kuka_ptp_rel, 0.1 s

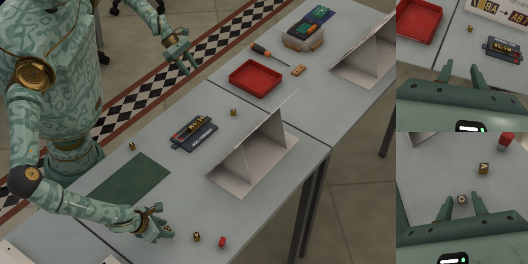R joints 63 73 -95 88 133 -23 -56, 483 -394 28, 50 43 -75, 66 -75 0, 43. L joints 3 69 -24 129 49 -49 43, 431 285 111, 64 -30 -70, -42 -91 0, 42. Torso joints 367. Base. Camera 772 -1331 1474, -13 68 -72, 98 18 -1

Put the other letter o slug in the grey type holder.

R: PTP_REL {A1 -0.24, A2 -0.11, A3 0.32, A4 -0.27, A5 0.45, A6 -0.38, A7 -0.49}
R: GRIP(3.1)
